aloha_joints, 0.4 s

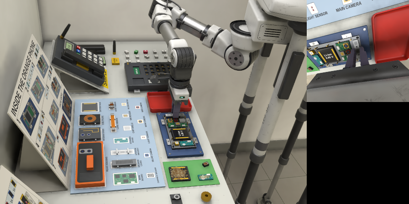R joints 31 102 -82 140 -76 86 96, 473 200 41, 0 0 -100, 22 -98 0, 13. Torso joints 579. Base. Camera 538 1168 777, 1 -81 -58, -100 -7 7
[0.546, 1.786, -1.425, 2.442, -1.323, 1.495, 1.681, 0.12, 0.579, 0.000, 0.000, 0.000]

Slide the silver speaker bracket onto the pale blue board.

[0.539, 1.800, -1.394, 2.423, -1.290, 1.509, 1.674, 0.09, 0.579, 0.000, 0.000, 0.000]
